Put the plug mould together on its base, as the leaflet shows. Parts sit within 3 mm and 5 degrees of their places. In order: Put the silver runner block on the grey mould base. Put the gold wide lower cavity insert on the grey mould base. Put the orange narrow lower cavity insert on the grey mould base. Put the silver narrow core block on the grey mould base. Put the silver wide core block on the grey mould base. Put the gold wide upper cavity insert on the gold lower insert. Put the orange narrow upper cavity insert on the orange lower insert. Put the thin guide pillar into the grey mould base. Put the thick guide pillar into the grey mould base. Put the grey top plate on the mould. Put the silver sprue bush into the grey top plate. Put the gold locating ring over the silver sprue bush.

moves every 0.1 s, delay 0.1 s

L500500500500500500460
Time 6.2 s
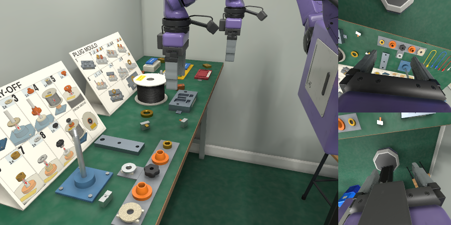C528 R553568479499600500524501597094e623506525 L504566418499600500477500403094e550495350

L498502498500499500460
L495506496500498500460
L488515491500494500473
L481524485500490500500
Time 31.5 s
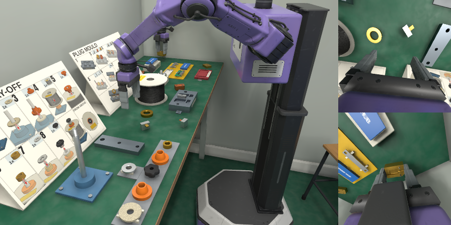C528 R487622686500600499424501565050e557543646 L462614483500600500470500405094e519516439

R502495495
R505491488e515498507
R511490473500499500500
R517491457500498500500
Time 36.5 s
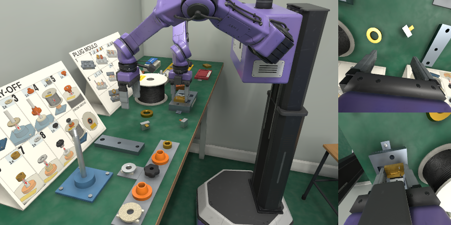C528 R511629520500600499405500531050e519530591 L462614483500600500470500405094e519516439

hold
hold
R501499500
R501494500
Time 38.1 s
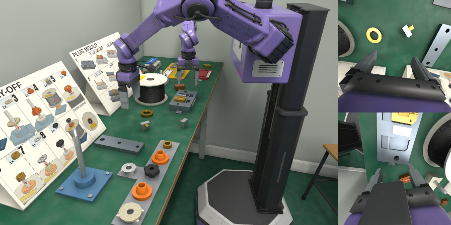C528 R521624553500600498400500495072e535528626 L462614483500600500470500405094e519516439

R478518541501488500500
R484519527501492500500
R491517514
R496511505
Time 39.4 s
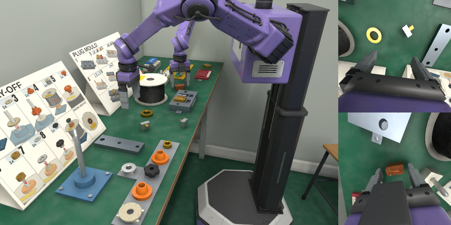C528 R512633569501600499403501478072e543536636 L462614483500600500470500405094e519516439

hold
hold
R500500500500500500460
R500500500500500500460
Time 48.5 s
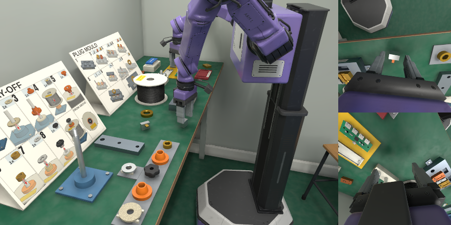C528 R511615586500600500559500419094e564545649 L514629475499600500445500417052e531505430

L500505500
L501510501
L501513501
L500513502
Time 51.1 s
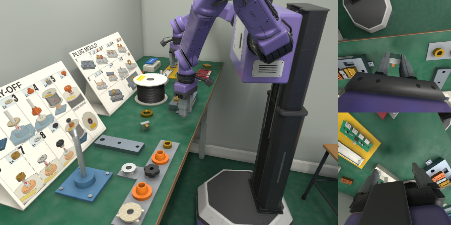C528 R511615586500600500559500419094e564545649 L514622475499600500444500417029e536502427

L505492528500497500500
L508494544500495500500e487492538
L511496558500492500500e483493552
L513498565500490500500e484495559
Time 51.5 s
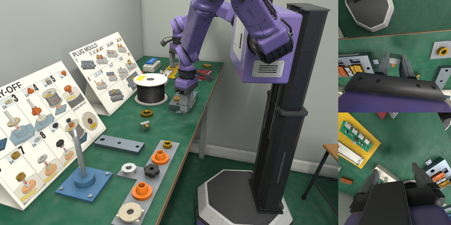C528 R511615585500600501559500419094e564545649 L516620483499600500447499415029e534500434

L515499568501489500500e488497562
L515499569501489500500e492499562
L515499570502489500500e495503560
L514500569501489500500e497506558
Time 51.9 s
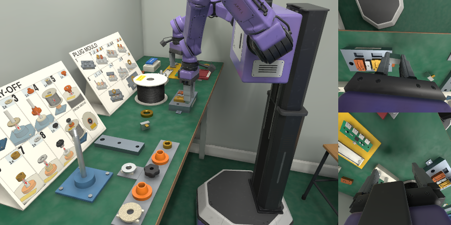C528 R511615586500600501559500419094e564545649 L520620505499600499457498410029e530498455

L513504564501491500500e499510553
L511507556501493500500e500512547
L507511539501495500500e499512535
L503512522e499510523
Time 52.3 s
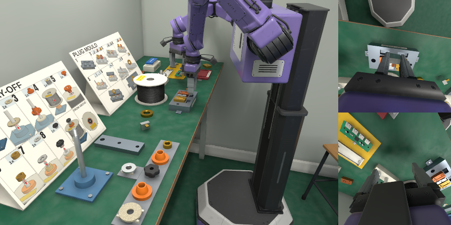C528 R511615586500600501559500419094e564545649 L525621526499600499467499405029e529501474

L500509509e498506511
hold
hold
hold
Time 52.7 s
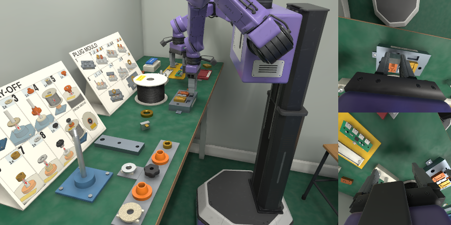C528 R511615586500600501559500419094e564545649 L526624532499600500470499405029e529504480

L500501500
L500503500500499500500
L500506500
L499507500
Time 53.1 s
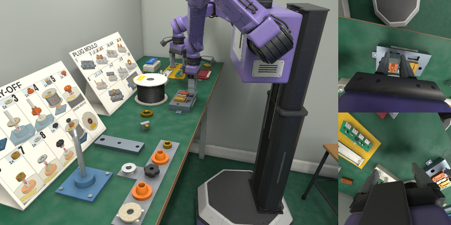C528 R511615586500600500559500419094e564545649 L526625532499600500470499405029e529504480

L500508499
L500509499
L500509499
L499508499
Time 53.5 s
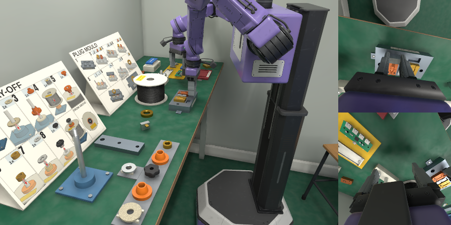C528 R511615586500600500559500419094e564545649 L526628532499600500471499404029e529505482

hold
hold
hold
L500501499500500500514
L500501500500500500509
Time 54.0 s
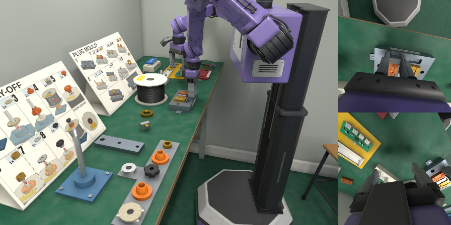C528 R511615586500600500559500419094e564545649 L526629532499600500470500404029e528506483

L500501500
hold
L500497500
L500491499
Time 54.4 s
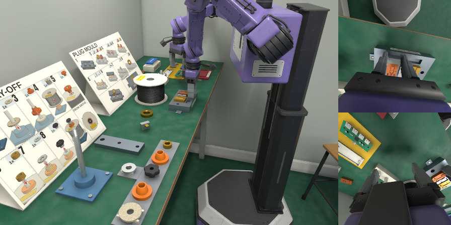C528 R511615586500600500559500419094e564545649 L526629532499600500470500404038e528506483

L499484497
L495479493500502500500
L487480483500505500520e497492470
L476485470500508500500e491496460
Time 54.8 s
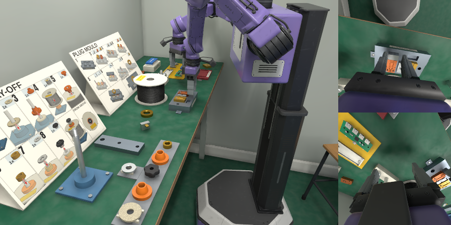C528 R511615586500600500559500419094e564545649 L525624531499600500469500405038e529504480

L467491458499511500500e488501450
L460496450499515500500e487505445
R500500499 L457498447500517500500e488510442
L457500446500520500500e490513442
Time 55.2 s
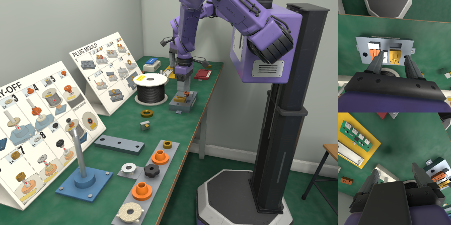C528 R511615586500600500559500419094e564545649 L513621517499600500457500410058e525503464

L457501447499521501500e493516443
L457501448499522501500
L456501449499522501500
L455500449499521500500
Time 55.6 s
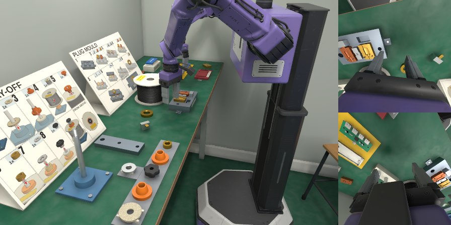C528 R511615585500600500559500419094e564545649 L499621500499600501436500423058e522508445

L455501448499520500500
L456502448500519500500e504524459
L460506451500517501500e504524465
L466512457500514501500e501524474
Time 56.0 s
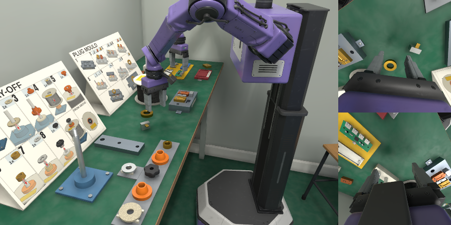C528 R511615586500600500559500419094e564545649 L484621483499600501420500440058e523516429

L475517468499509501500e498520485
L485519481499506501500
L493516491
hold
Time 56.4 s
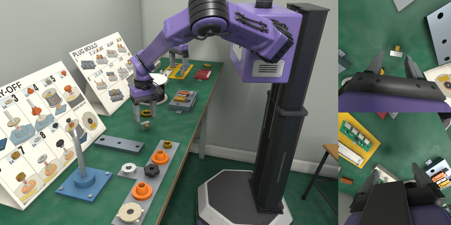C528 R511615585500600501559500419094e564545649 L475627472499600501414499450058e523523422

hold
hold
hold
L500505500500500499500
L499510500
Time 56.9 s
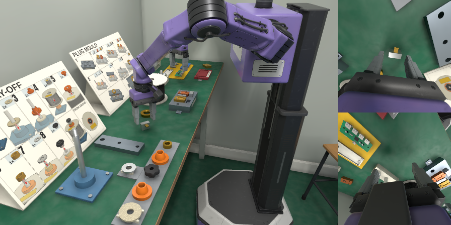C528 R511615585500600501559500419094e564545649 L475628472498600500413499450058e522524422

L499514500
L499514500
hold
L501505500
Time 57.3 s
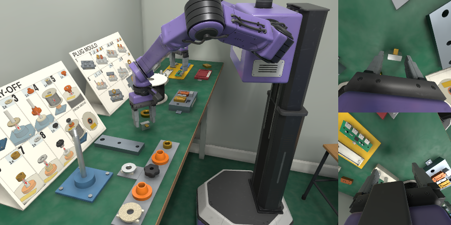C528 R511615585500600501559500419094e564545649 L475632472499600500413500450058e521526424

L500501500500500500500
hold
L500500500500500500460
L500499500500500500460
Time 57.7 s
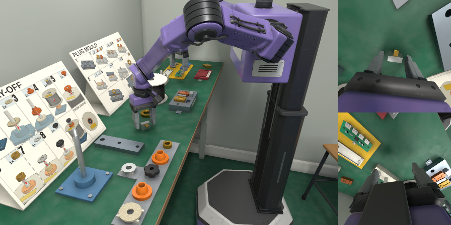C528 R511615585500600501559500419094e564545649 L475634472500600500413500450058e520527424

L500499500500500500460
hold
hold
L500495500
L500490500
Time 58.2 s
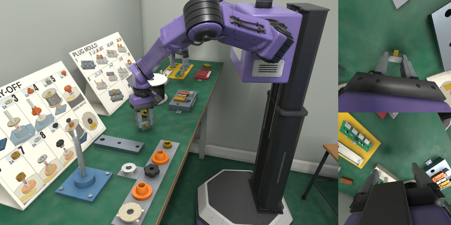C528 R511615585500600501559500419094e564545649 L475633472500600500413500450035e520527424

L500480499
L500473499
L501472499e510489493
L501477500
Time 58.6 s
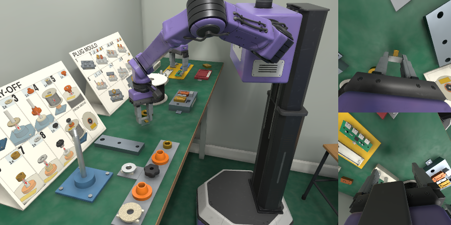C528 R511615585500600500559500419094e564545649 L475627472499600500413500450035e522524423

L501487501
hold
hold
L500499500
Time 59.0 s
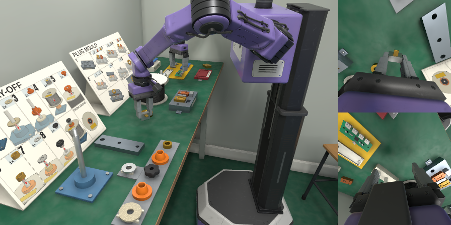C528 R511615585500600500559500419094e564545649 L475623472500600500413500450035e524522422

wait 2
L503496502500503500500
L507492506500508500500
L516490515500517500500
L524491524500526500500
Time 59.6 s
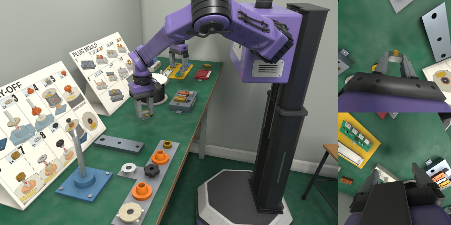C528 R511615585500600501559500419094e564545649 L476622472500600500412500453035e524521421

L530495530500535500500e499499502
L531497531500542500500e497503503
L530499530500545500500e495506503
L528499529500546500500e494506504
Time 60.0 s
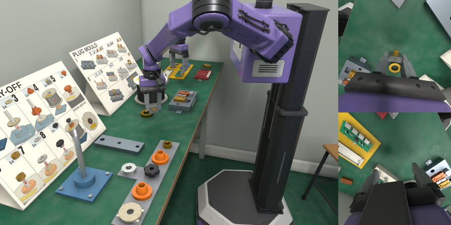C528 R511615586500600500559500419094e564545649 L484619481500600500401500487035e524520422

L528499527500546500500
L527499526500546500500
L526500526500546499500
L525500526500546499500e491508509
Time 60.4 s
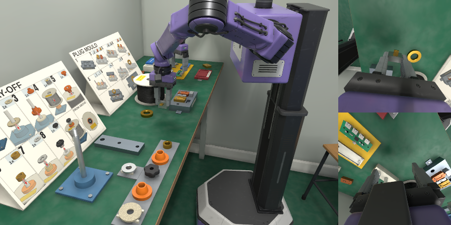C528 R511615585500600501559500419094e564545649 L494619490500600500408499540035e522522424

L525500527501546499500e491509510
L526500527501546500500e490509511
L527498526501546500500e490507513
L527498526500546500500e490507514
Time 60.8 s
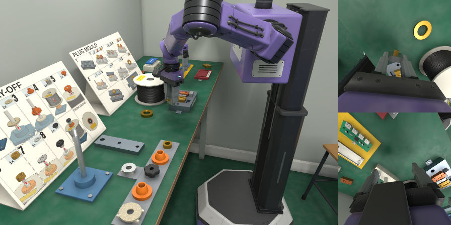C528 R511615585500600501559500419094e564545649 L502619499501600500442500582035e519525428

L529499528500546500500e489508518
L529500530500545500500e488509522
L531503531501542500500
L529505530501536500500
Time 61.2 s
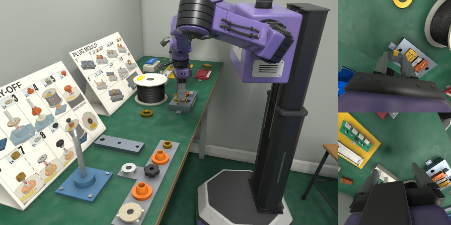C528 R511615585500600501559500419094e564545649 L512619509500600500493500600035e516527434

L522510523501526500500
L513512514500516500500
L506510506
L502506501500503500500
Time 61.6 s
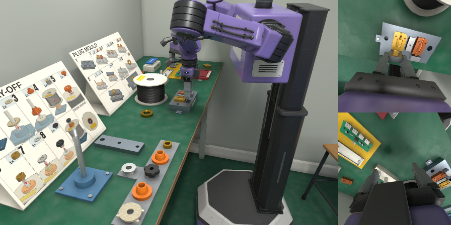C528 R511615586500600500559500419094e564545649 L520622517500600500528500596035e512530442

hold
hold
L500499500
hold
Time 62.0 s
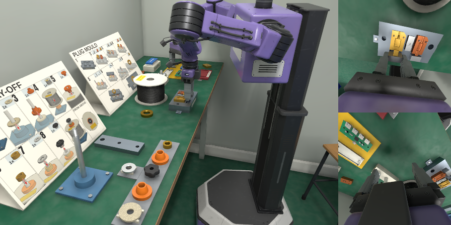C528 R511615585500600501559500419094e564545649 L520624517501600500530500595035e511531443

L500500500
L501503500
L501506500
L501507500
L500508500
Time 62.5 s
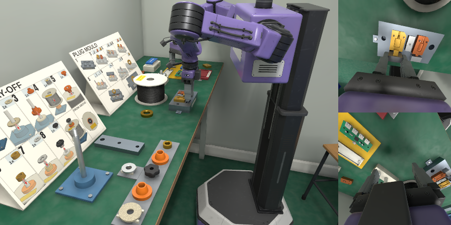C528 R511615585500600500559500419094e564545649 L520625518500600500530500595035e511531443

L501509500
L501510500e498509500
L501510500
L501507500
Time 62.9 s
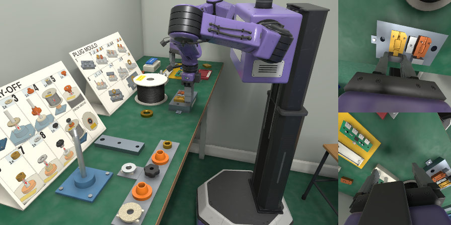C528 R511615585500600500559500419094e564545649 L521628518501600500530500595035e511533444

hold
hold
hold
L500502499500500500514
L500502499500500500509
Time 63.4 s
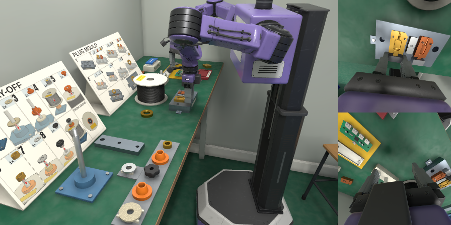C528 R511615585500600500559500419094e564546649 L521629518500600500530500595035e510535444

hold
hold
R502500503500501500464 L500496500
R506500508500503500500 L500490500
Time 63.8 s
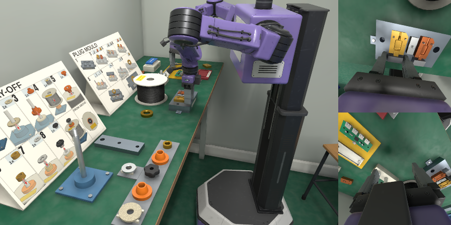C528 R511615585500600500559500419094e564546649 L521630517500600500530500595044e510535444

R512501518500507500500 L497483498
R521503530500513500500 L493478494
R529505542500521500500 L484477485500500500540
R535506551500528500500 L472480472500500499540
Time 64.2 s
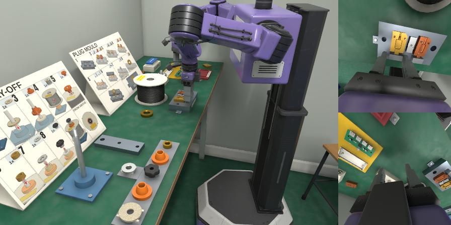C528 R515615590500600500554500416058e571548652 L520625517500600500530500595044e511532442

R538506556500535500500e584528501 L461486460500500499532e516502454
R538506557500540500500 L454491453e518507451
R538506557501544499500 L453494451e519509456
R537506556501545499500 L453495452e519508462
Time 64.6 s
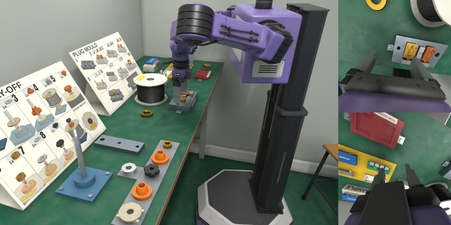C528 R527617608499600499520499402058e598557653 L508619506501600501530499595094e516531429

R537507557501546499500 L453495453e518508467
R537507557501546499500e559512471 L452494453e517508472
R538507558501546499500 L452494452
R538506558501545499500 L452494450
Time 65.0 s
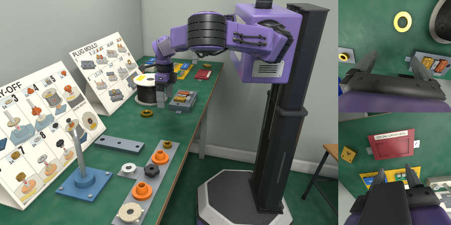C528 R539619627500600499468499405058e622562644 L492618490501600501530499595094e522534417

R538508558501543499500 L453494451
R537512557501541499500 L455494454
R533518552500536499500e521506480 L462494461
R528525544500529500500 L472495471e503505495
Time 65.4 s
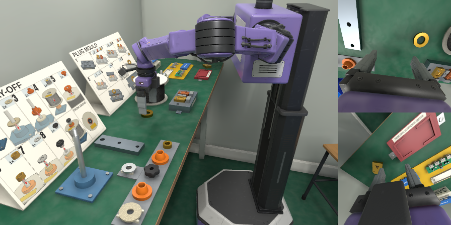C528 R552622646500600500426500433058e635564635 L476615474501600501530499595094e526536411

R520527532501521500500 L483497482
R512526518501513500500e503504496
R506518507501507499500e501497500
Re500495502
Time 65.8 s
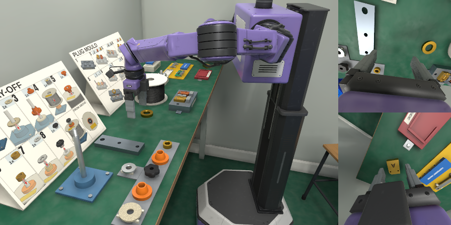C528 R560630658500600500410500457058e639567630 L469614466501600500530499595094e527538410

hold
hold
hold
hold
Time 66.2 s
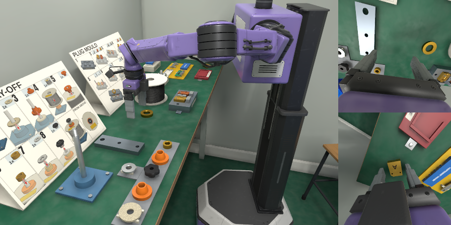C528 R560633658501600500409501459058e639566631 L469614466501600500530499595094e527538410

R499504501
R498509502
R497512501500500501500
R498511500
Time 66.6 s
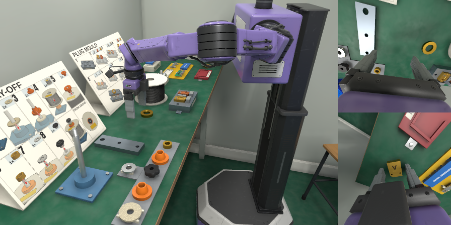C528 R560635659501600500409501459058e638566631 L469614466501600500530499595094e527538410

R499507499
R500503500500500500500
hold
hold
